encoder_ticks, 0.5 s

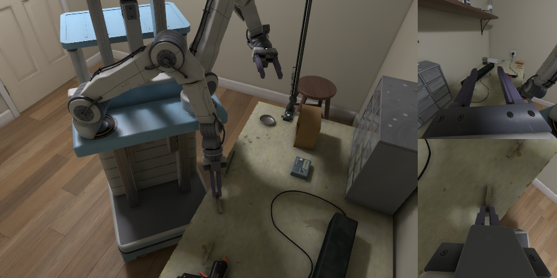R joints -67 49 114 -75 30 146, 554 155 26, 50 -7 -87, -15 -99 0, 9. L joints 111 14 135 55 105 29, 407 391 378, 95 -29 -7, -29 -96 6, 47. Torso joints 664. Camera 1105 -93 875, -67 26 -69, 35 94 2
1289,2601,3349,1195,2391,3708,9,3309,2203,3579,2671,3243,2378,47,664

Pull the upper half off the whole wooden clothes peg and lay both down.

1344,2565,3239,1593,2456,3351,0,3205,2238,3625,2675,3169,2239,40,664
